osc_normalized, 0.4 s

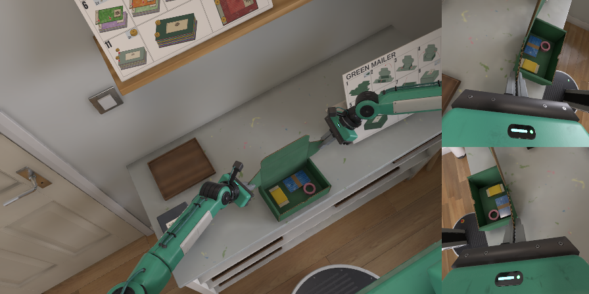R 576 -167 146, 11 62 -77, 98 -18 0, 2. L 572 124 142, 15 -61 -78, -97 -24 0, 2. Base. Camera 181 282 1186, 48 -12 -87, -47 -87 -14

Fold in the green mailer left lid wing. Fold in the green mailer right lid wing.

[-0.080, 0.023, -0.005, -0.014, -0.002, -0.455, 1.00, -0.084, -0.037, -0.004, 0.006, 0.004, 0.450, 1.00, 0.000, 0.000, 0.000]
